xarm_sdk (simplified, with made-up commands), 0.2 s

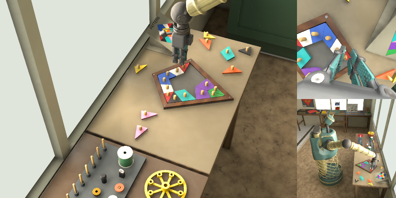R 716 -545 63, 0 1 -100, -16 -99 -1, 18. Base. Camera 523 787 1281, 16 -65 -74, -97 -23 -2
arm.set_servo_cartesian([716.3, -545.3, 63.2, -179.4, 0.3, -9.4])
arm.set_gripper_position(137)
base.move(0.0, 0.0, 0.0)

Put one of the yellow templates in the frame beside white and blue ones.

arm.set_servo_cartesian([740.8, -537.9, 67.8, -179.6, 0.3, -1.2])
arm.set_gripper_position(171)
